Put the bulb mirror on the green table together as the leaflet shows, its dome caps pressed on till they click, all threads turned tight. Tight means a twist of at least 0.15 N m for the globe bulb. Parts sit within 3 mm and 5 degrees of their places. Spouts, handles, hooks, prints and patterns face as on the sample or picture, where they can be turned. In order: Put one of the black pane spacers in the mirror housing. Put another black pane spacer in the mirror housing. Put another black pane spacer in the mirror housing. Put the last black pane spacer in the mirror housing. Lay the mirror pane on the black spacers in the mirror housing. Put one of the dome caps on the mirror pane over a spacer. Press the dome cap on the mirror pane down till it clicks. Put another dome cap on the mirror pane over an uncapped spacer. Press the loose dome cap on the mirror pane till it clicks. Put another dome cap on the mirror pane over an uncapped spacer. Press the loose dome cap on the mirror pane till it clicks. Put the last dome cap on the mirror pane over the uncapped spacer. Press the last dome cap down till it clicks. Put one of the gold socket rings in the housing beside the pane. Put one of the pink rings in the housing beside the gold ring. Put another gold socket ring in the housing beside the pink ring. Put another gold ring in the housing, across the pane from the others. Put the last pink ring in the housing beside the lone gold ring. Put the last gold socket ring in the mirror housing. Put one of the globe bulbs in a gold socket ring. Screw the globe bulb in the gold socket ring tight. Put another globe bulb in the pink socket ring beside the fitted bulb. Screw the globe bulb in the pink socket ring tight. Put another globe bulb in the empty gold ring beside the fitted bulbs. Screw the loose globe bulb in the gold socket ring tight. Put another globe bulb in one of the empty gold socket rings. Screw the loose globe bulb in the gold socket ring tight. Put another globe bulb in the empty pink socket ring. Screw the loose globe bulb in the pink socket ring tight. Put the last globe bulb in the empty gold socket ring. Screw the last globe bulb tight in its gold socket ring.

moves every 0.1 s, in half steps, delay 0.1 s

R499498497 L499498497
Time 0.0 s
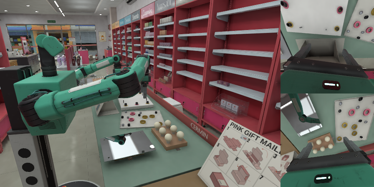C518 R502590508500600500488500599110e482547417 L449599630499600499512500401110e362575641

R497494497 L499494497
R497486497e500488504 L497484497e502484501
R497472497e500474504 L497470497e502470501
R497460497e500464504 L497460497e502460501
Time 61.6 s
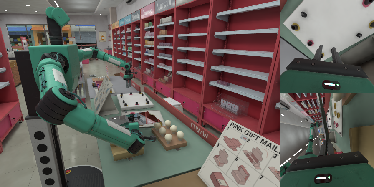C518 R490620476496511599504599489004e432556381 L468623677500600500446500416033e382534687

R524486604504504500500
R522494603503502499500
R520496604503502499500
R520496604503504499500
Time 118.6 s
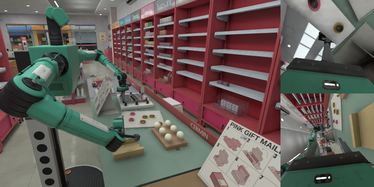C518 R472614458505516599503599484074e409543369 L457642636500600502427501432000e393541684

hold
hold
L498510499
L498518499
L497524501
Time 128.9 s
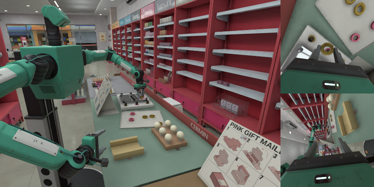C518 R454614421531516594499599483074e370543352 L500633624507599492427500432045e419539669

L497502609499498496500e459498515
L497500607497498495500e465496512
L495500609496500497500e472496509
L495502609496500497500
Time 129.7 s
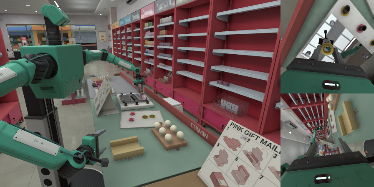C518 R454614422531516594499599483074e370543352 L498634672512598487427500432045e408539673

L497502609497500495500
L497506607497500495500
L496510603e541516487
L497520587498500498500e550518480
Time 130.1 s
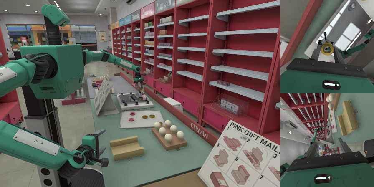C518 R454614422531516594499599483074e370543352 L497635696515598483427499432045e413542671

L498526569
L496534544500500498500
L496536522
L497522508
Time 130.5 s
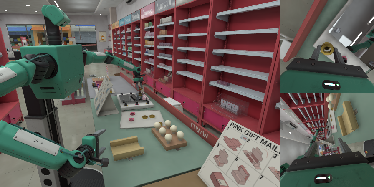C518 R454614422531516594499599483074e370543352 L497641709516597483427500432045e422548667

hold
hold
hold
hold
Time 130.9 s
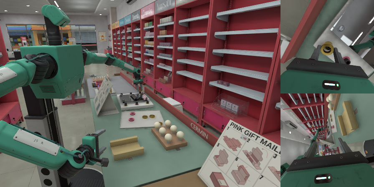C518 R454614422531516594499599483074e370543352 L497643709516597483427500432045e423549666

hold
L498498498
L499496496
L499496496
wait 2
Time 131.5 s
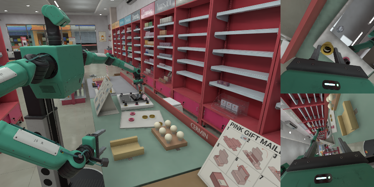C518 R454614422531516594499599483074e370543352 L497643709516597483427500432045e423549666

L494504497
L495510493
L499506492502500502500
L503502492507500505500
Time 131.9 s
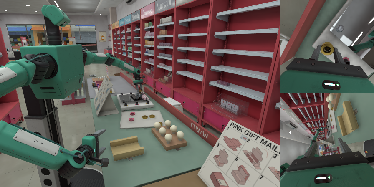C518 R454614422531516594499599483074e370543352 L497645708515597483427500432045e423549666

L501502494512500512500
L499504494518500515500
L500510498519500518500
L498516498517500517500
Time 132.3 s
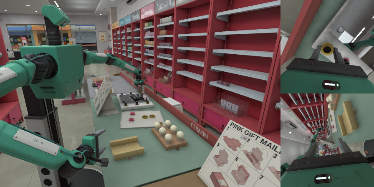C518 R454614422531516594499599483074e370543352 L497646708506600494427500432045e426548665

L498520500512500510500
L498518500
hold
L498502498
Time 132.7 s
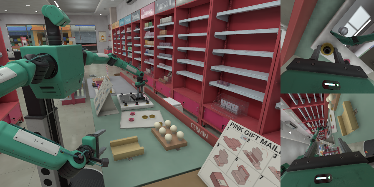C518 R454614422531516594499599483074e370543352 L497650708500600501427500432045e429549663

hold
L498502498
L498502498500500500511
hold
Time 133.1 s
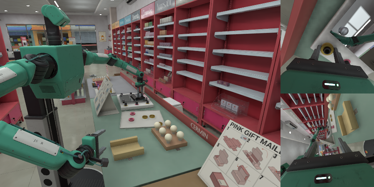C518 R454614422531516594499599483074e370543352 L497650707499600501427500432056e429550663

hold
hold
L498494500
L498476500
L498452498e484470511
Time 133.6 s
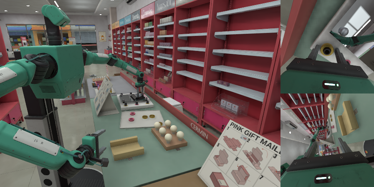C518 R454614422531516594499599483074e370543352 L497650708499600501427500432056e428549664

L495426485e468454523
L491412468e448450527
L489428437e443458526
L486454410
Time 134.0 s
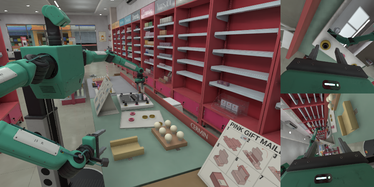C518 R454614422531516594499599483074e370543352 L496635703500600501427500432056e418539669

L484480396
L483494391
L483500389
L483500387
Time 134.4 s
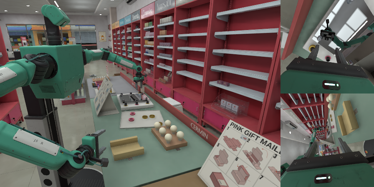C518 R454614422531516594499599483074e370543352 L493631680499600501427500432056e409537672

L481500389
L481502389
L481502389e513496498
L483502389e519494495
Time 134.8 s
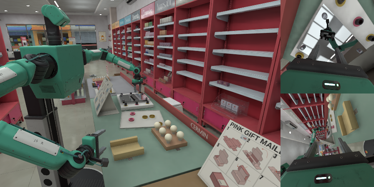C518 R454614422531516594499599483074e370543352 L490632656499600501427500432056e409537672

L483500389e525496494
L483502391e532498491
L483500391e541496489
L483502391e548496484
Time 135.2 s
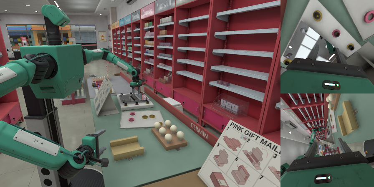C518 R454614422531516594499599483074e370543352 L487632632499600501427500432056e415536670

L483502391e554498479
L483502389498500500503e559498474
L483506391
L482514395
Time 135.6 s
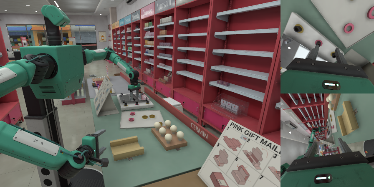C518 R454614421531516594499599483074e370543352 L484633607500600501427500432059e428536665

L484528406
L487542423
L490554443e558524458
L493560462e547522464
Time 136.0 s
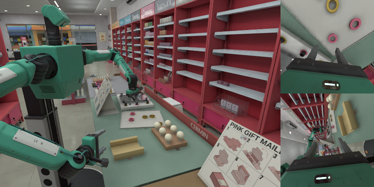C518 R454614421531516594499599483074e370543352 L481641588499600501427500432059e442540656

L496556479
L497544493500500498500
L496524499
L498506502
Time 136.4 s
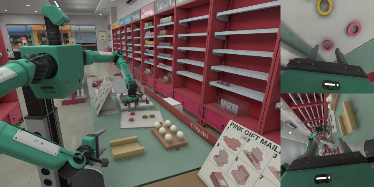C518 R454614421531516594499599483074e370543352 L481652584500600501427501432059e446544652

hold
hold
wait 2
L498500502
L497500504
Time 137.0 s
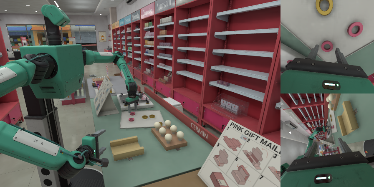C518 R454614421531516594499599483074e370543352 L481652584500600501427501432059e446544652

hold
hold
hold
L498512500
L498524500
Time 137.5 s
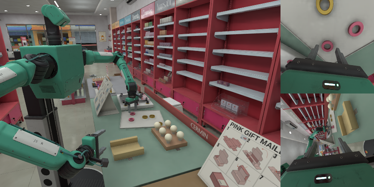C518 R454614421531516594499599483074e370543352 L481653585500600501427501432059e446545652

L498526502
L498522502
L498514502
hold
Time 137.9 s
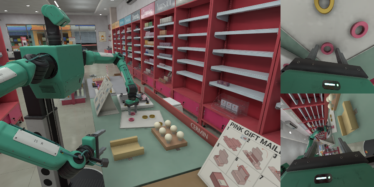C518 R454614421531516594499599483074e370543352 L481658585500600501427501432059e447548651

hold
L498498500500500500460
L498498500500500500460
L500498502500500500460
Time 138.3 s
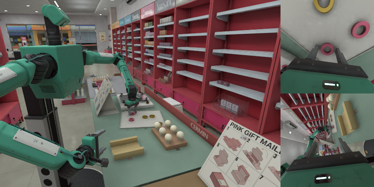C518 R454614421531516594499599483074e370543352 L481658585500600501427501432044e448548651

L500498502500500500490
L498498502500500500490
L498500500500500500490
hold
hold
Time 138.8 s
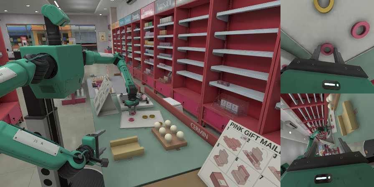C518 R454614421531516594499599483074e370543352 L481658585500600501427501432044e448548651

L498498502
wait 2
L498480502
L497458504
L498432510e482464519
L496414522e466456533
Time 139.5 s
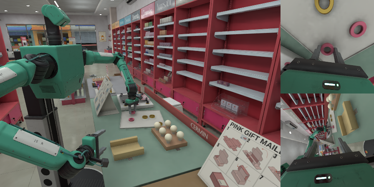C518 R454614421531516594499599483074e370543352 L481650585500600501427501432044e445543653

L494412544498500500500e443460545
L493424564498500498500e426468552
L492444582497500495500e411482553
L491466596495500495500e403490552
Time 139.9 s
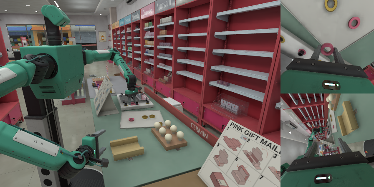C518 R454614421531516594499599483074e370543352 L479634598502600499427501432044e428536665

L492486602495500495500
L492496602497500495500
L492500604497500495500
L492502604497500495500
